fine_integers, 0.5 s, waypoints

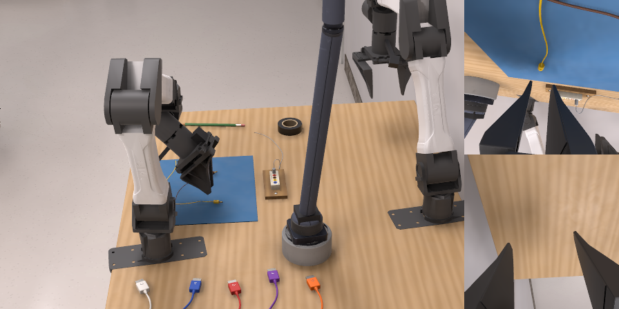R 400 -298 124, -5 1 -100, 1 100 1, 75. L 214 174 41, -22 -66 -72, 95 -31 -1, 24. Camera -1207 298 993, 85 -11 -52, -16 -99 -5
39987,-29777,12436,-201,-30916,-176,7500,21381,17361,4129,20816,15113,-8396,2364

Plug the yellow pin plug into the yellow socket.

39986,-29774,12437,-200,-30917,-175,7500,20684,16635,1311,20243,14760,-8934,2065
